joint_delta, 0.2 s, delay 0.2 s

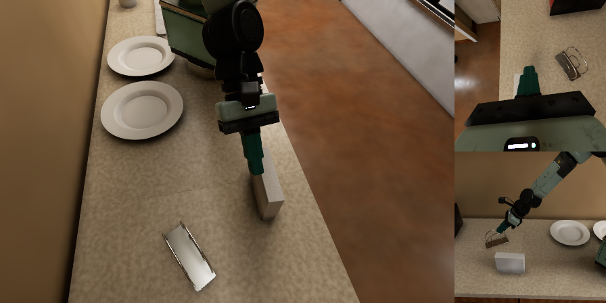R joints -37 43 10 97 -130 1 -60, 465 444 242, 42 52 -74, 77 -63 0, 0. Camera 680 519 615, -47 -30 -83, -55 83 1

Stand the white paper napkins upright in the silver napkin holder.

R507498518517501523502540
